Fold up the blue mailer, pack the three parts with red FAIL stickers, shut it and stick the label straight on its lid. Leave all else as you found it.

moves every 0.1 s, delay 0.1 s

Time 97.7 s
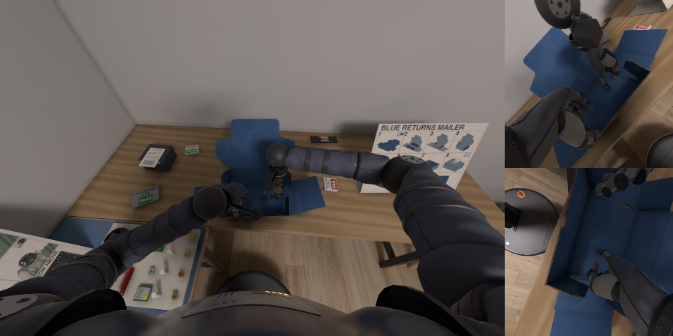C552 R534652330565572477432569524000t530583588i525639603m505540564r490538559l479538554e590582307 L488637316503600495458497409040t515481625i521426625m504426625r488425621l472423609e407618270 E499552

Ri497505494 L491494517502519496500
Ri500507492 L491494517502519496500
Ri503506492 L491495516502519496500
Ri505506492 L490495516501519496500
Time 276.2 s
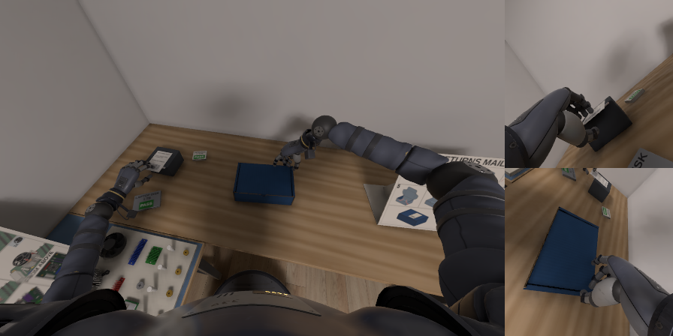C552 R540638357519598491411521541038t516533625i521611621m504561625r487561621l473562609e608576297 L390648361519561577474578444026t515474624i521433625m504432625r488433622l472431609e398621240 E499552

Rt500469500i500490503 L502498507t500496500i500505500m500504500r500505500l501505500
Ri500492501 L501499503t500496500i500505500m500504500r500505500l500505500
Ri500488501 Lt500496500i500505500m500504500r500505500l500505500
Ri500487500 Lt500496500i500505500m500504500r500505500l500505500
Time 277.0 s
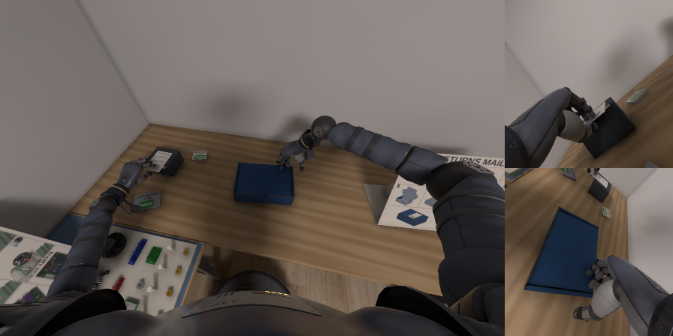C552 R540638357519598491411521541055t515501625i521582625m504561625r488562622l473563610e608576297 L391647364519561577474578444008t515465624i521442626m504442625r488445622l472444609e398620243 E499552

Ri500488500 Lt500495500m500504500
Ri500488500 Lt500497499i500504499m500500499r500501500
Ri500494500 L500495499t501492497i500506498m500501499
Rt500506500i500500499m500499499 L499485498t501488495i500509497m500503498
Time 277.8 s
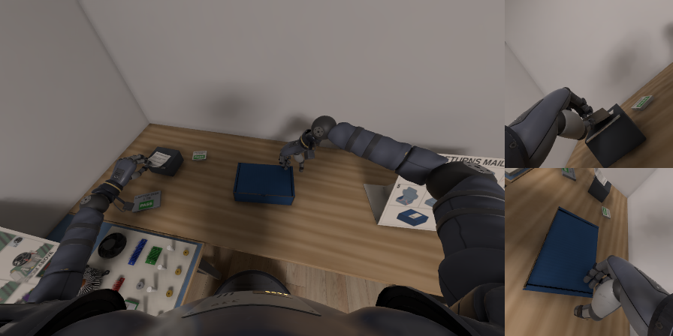C552 R540638357519598491411521541036t515511624i521563626m504561625r488562622l473563610e608576297 L390633361518562577474578443000t515457622i521446625m504445624r488449622l472447609e389614235 E499552

Rt500516500 L511459486501499500500m500503499
Rt500515500 L531473488502499499500i500507498m500504499l500501500
R501500500t500505499i500498499m500499499 L547486491502499499500
Rt500508498i500495499m500498499 L553495493503498500500
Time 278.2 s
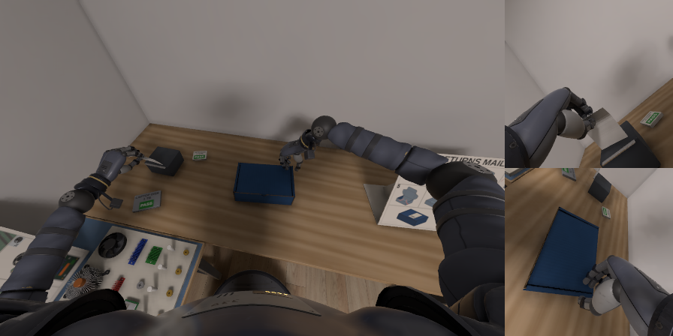C552 R540638357519598491411521541019t515527625i521561626m504561626r488562622l473563610e608576297 L398620356518560578475579444000t515457623i521446625m504446625r488449622l472447609e385609227 E499552

Rt500502500i500499500m500499500 L555500494503498500500
Rt500508499i500498500m500499500 L556502495503498499500t501491497i499507497m501504498r500501500l501501500
Rt501510498i500497499m500498499 L555502495503499499500
Rt499500500i500502500m500501500 L555501495503499499500
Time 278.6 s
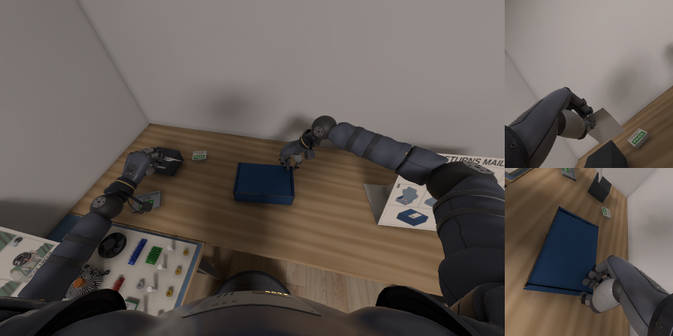C552 R540638357519598491411521541009t516535623i521557625m504560625r488562622l473563610e608576297 L424620353516557581477582447000t515457623i521447625m504446625r488450622l473449609e389613226 E499552

Rt499497501 L556501495503499500500e513512508
Ri500505501 L556502494503499500500e516514510
L555501494503498499500e523518509
Ri500501500 L555501495502498499500e530522509
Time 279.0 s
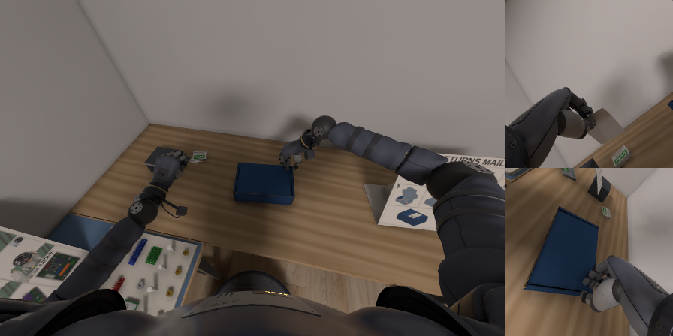C552 R540638357519598491411521541014t515532624i521561625m504561625r488562622l473563610e608576297 L445621351514553583479584450000t515457623i521446625m505446625r488450622l473449609e397619229 E499552

L555501495502498500500e537523508
L556502495503499500500e542523505
L556502494503499500500t501492497m500505497
L555502494502499499500
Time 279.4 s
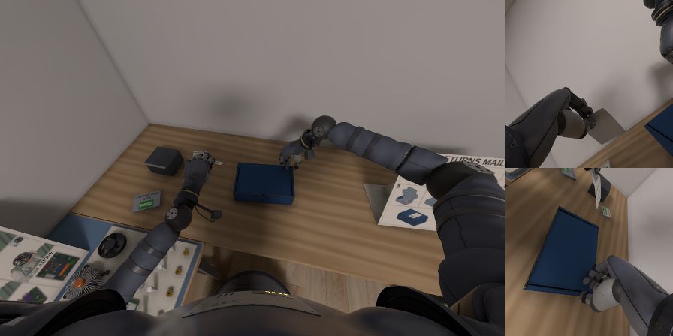C552 R540638357519598491411521541014t515532624i521561625m504561625r488562622l473563610e608576297 L469621349512550586480586453000t515457623i521446625m505446625r488450622l473449609e414629231 E499552

L555502495502498499500e551515501
L555502495503498500500e541510508
L555501495503498500500e527505519
L555501495502499499500e518503530
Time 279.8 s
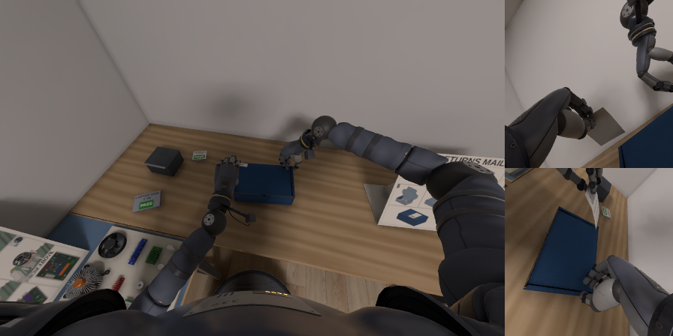C552 R540638357519598491411521541014t515532624i521561625m504561625r488562622l473563610e608576297 L495622347509546588483588456000t515457623i521446625m504447624r488450622l473449609e432634235 E499552

L549502495502499499500e519502527
L539502496502499500500e523501516
L526501497
L511500498
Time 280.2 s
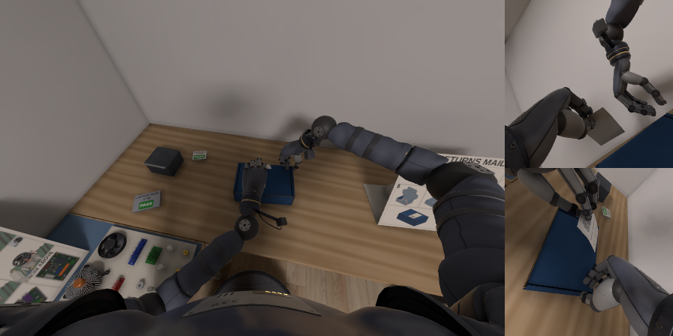C552 R540638357519598491411521541014t515532624i521561625m504561625r488562622l473563610e608576297 L511622345508544590484589458000t515457623i521446625m504447624r488450622l473449609e441634242 E499552

hold
hold
hold
hold
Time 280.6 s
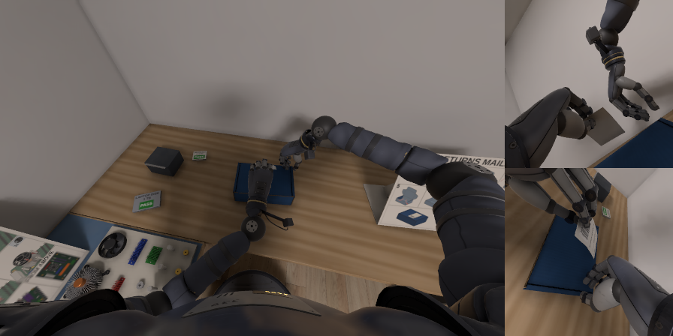C552 R540638357519598491411521541014t515532624i521561625m504561625r488562622l473563610e608576297 L513622345508544589484589458000t515457623i521446625m504447624r488450622l473449609e441634243 E499552

R500500500 L500510500502500494500
L499520499504500490500
R499500501 L498523499504500492500
L499519499503500496500
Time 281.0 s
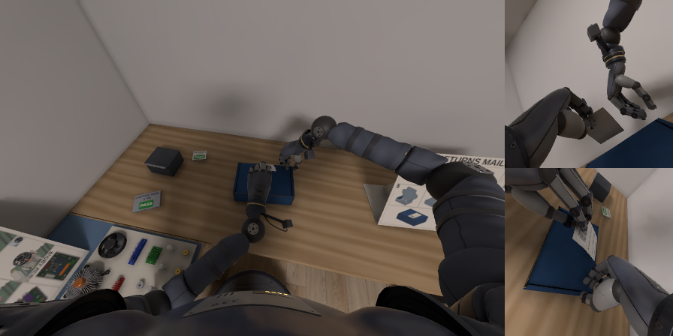C552 R540638357519598491411521541014t515532624i521561625m504561625r488562622l473563610e608576297 L513628344512540591492592461000t515457623i521446625m504447624r488450622l473449609e439634244 E499552

L499517497500500498500
L500516495496500500500
L500515493493500501500t500493497m500505497
L499514494491500501500
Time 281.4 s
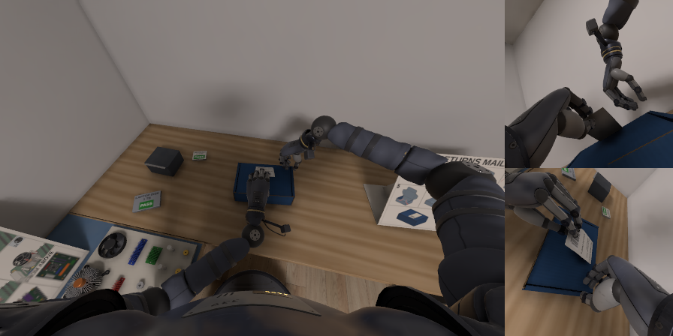C552 R540638357519598491411521541014t515532624i521561625m504561625r488562622l473563610e608576297 L512635343512542590493591459000t515457623i521446625m504447624r488450622l473449609e438634243 E499552

L499514494489500501500
L500514496488500501500
L500508498492500500500
L500503499
